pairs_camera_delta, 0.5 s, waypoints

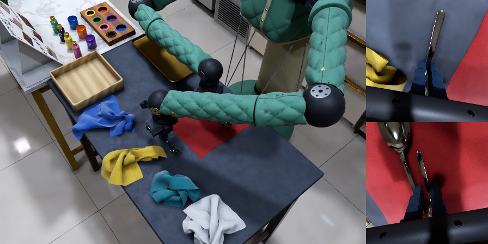R 99 -63 1380, 0 58 81, -83 45 -32, 13. L -75 56 1301, 0 58 81, 79 -49 36, 7. Base. Camera 1104, 0 -58 -81

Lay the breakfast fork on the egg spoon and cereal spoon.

R: position x=-11 y=-52 z=-23 rotation rx=+0.1 ry=+0.0 rz=+0.0 grip=+10 | L: position x=+14 y=-32 z=-33 rotation rx=-0.1 ry=+0.0 rz=+0.0 grip=-7
